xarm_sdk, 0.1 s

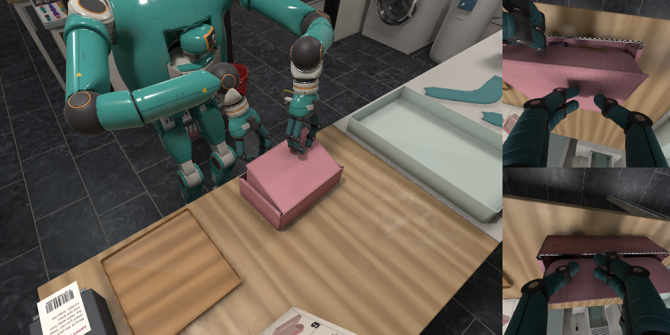R 514 -50 905, 36 15 -92, -15 98 10, 20, tips 0 -19 146, 12 18 147, -12 18 146. L 584 50 940, 26 -14 -96, -2 99 -15, 21, tips 0 20 145, 12 -18 147, -12 -18 147. Base. Camera 932 -398 1480, -52 40 -75, 63 78 -2
right.set_servo_cartesian([514.3, -49.8, 905.2, 174.0, 22.0, -173.3])
right.set_gripper_position(138)
right.move_thumb(0.0, -19.4, 146.0)
right.move_index(11.5, 18.2, 146.8)
right.move_middle(-11.5, 18.0, 146.4)
left.set_servo_cartesian([583.7, 50.5, 939.7, -171.0, 14.5, -176.6])
left.set_gripper_position(141)
left.move_thumb(0.0, 19.9, 145.5)
left.move_index(11.5, -18.0, 147.0)
left.move_middle(-11.5, -18.2, 146.7)
base.move(0.0, 0.0, 0.0)

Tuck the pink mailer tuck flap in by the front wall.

right.set_servo_cartesian([511.5, -49.7, 896.2, 174.1, 22.1, -173.4])
right.set_gripper_position(142)
right.move_thumb(0.0, -19.6, 145.2)
right.move_index(11.5, 18.3, 146.7)
right.move_middle(-11.5, 19.1, 147.2)
left.set_servo_cartesian([580.1, 49.9, 932.7, -171.1, 14.4, -176.7])
left.set_gripper_position(139)
left.move_thumb(0.0, 19.8, 145.5)
left.move_index(11.5, -17.2, 147.2)
left.move_middle(-11.5, -18.1, 146.7)
base.move(0.2, 0.1, 0.0)
